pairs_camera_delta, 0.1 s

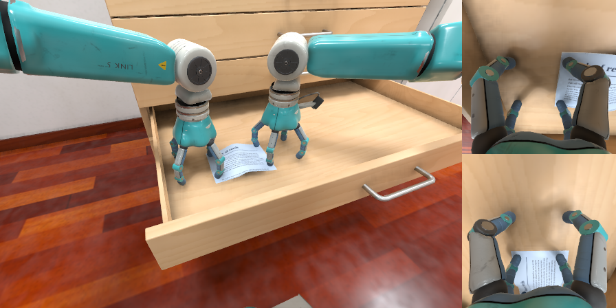R 115 -14 503, 6 76 65, -46 60 -66, 90, tips 0 -52 123, 53 0 123, 0 51 123, -54 0 123. L -76 25 457, -4 78 62, 47 -53 70, 92, tips 0 53 123, 53 0 123, 0 -53 123, -53 0 123. Camera 607, 0 -77 -64

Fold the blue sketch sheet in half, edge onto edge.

R: position x=-8 y=+4 z=-1 rotation rx=-0.1 ry=+0.1 rz=-0.1 grip=+2 thumb thumb_x=+0 thumb_y=+0 thumb_z=+0 index index_x=+0 index_y=+0 index_z=+0 middle middle_x=+0 middle_y=+2 middle_z=+0 ring ring_x=-1 ring_y=+0 ring_z=+0 | L: position x=+3 y=+1 z=+2 rotation rx=+0.1 ry=-0.3 rz=+0.2 grip=+1 thumb thumb_x=+0 thumb_y=+0 thumb_z=+0 index index_x=+0 index_y=+0 index_z=+0 middle middle_x=+0 middle_y=+0 middle_z=+0 ring ring_x=+0 ring_y=+0 ring_z=+0
